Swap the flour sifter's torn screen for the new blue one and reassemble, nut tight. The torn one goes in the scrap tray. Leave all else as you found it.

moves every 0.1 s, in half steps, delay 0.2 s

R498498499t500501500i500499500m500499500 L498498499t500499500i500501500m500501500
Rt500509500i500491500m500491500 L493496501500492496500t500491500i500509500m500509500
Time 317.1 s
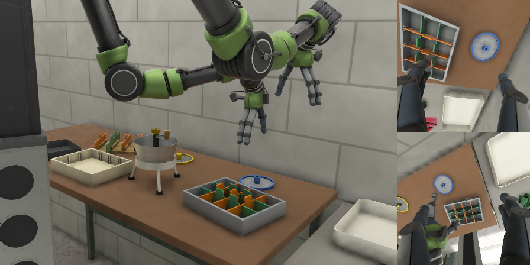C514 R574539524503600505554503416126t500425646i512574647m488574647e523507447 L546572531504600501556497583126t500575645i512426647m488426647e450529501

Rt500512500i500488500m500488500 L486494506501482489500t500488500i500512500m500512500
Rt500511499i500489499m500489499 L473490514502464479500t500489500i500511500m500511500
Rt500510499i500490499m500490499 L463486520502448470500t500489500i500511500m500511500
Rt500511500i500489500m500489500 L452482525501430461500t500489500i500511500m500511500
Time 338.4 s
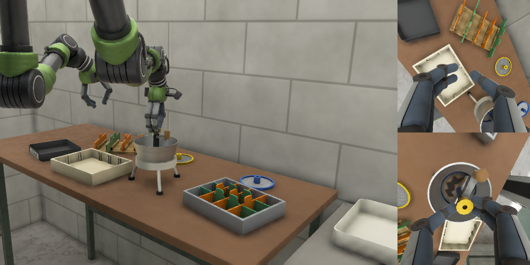C514 R467573550496599485473484405026t500478644i512523646m488520646e458512455 L409559589507592537595482526022t500520645i512481646m488481646e389533479

R504492497503588499500m500503500
R504492497503614499500t500498500i500501500m500503500
R504494495501630498500t500497501m500503500
R504496493501638498500
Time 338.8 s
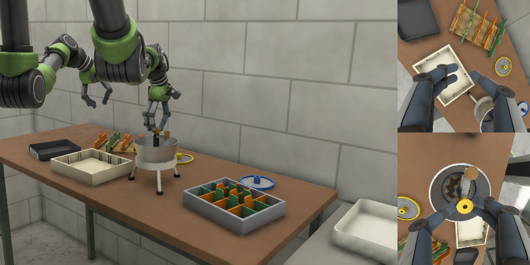C514 R467572550490599489434485426032t500476644i512525646m488524646e457511457 L409559589507592537595482526022t500520645i512481646m488481646e389533479

R502498492501638498500
R502498492501638498500
R500498491500638500500t500499500
R498498490500638500500
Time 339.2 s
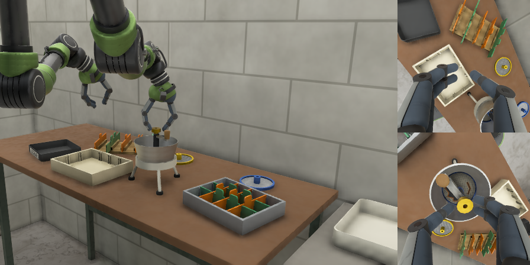C514 R468572550485599502402485510035t500473645i512526646m488526646e456506463 L409560589507592537595482526022t500520645i512481646m488481646e389533479

R498498490498638499500
R495498491498636499500i500501500
R495496493498636499500
R495496493500638500500
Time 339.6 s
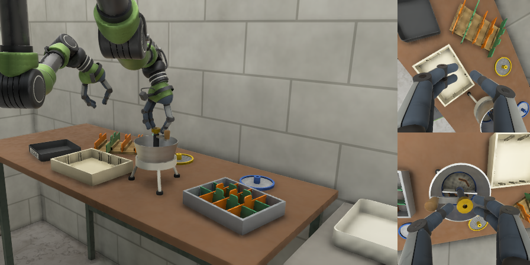C514 R467572549491599512441485579036t500473645i512526646m488526646e457497471 L409559589507592537595482526022t500520645i512481646m488481646e389533479

R496496494500638500500
R495498496500638500500
R495498497500638500500
R495498497500638500500
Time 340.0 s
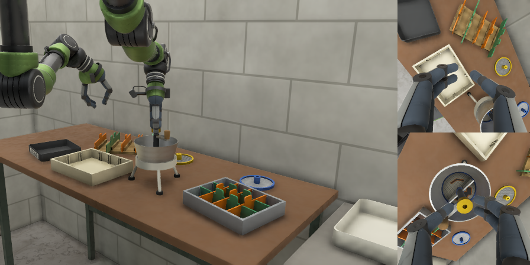C514 R466572549502599515509485598037t500473645i512526646m488526646e460492474 L409560589507592537595482526022t500520645i512481646m488481646e389533479

R495498497502638501500
R494496499502638501500
R496498500501638503500
R497498501501638503500
